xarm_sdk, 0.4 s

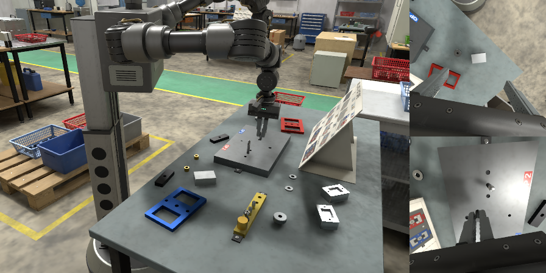R 541 -190 952, 0 0 -100, -95 31 0, 9. L 585 271 1125, 0 0 -100, 0 100 0, 110. Base. Camera 309 -1200 1422, 2 90 -44, 100 0 3
right.set_servo_cartesian([541.0, -189.6, 952.3, 179.8, -0.1, -108.2])
right.set_gripper_position(66)
left.set_servo_cartesian([585.2, 270.9, 1124.8, 180.0, 0.0, -180.0])
left.set_gripper_position(850)
base.move(0.0, 0.0, 0.0)

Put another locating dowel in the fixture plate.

right.set_servo_cartesian([556.6, -109.0, 937.1, 179.9, 0.1, -108.2])
right.set_gripper_position(0)
left.set_servo_cartesian([585.2, 271.1, 1124.6, 180.0, 0.0, -180.0])
base.move(0.1, 0.0, 0.0)
